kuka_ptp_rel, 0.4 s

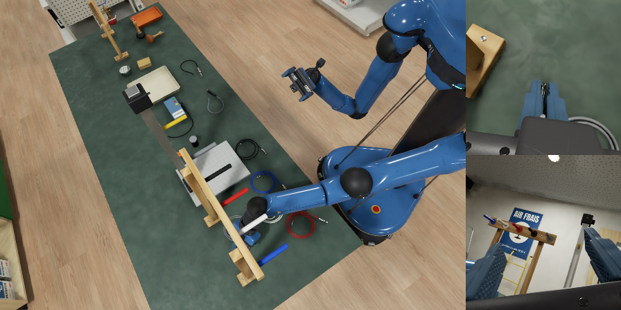R joints 25 -1 140 99 -48 92, 463 -213 310, 63 52 59, 26 -85 47, 94. L joints -9 67 24 -25 -62 44, 860 178 18, 54 29 -79, 48 -88 0, 8. Torso joints 444. Camera 813 390 1091, -6 -48 -87, -93 34 -12

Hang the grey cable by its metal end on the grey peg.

R: PTP_REL {A1 0.01, A2 -0.04, A3 0.06, A4 0.02, A5 -0.01, A6 0.00}
L: PTP_REL {A1 0.03, A2 -0.52, A3 2.58, A4 0.45, A5 -1.84, A6 -0.99}
L: GRIP(0.0)
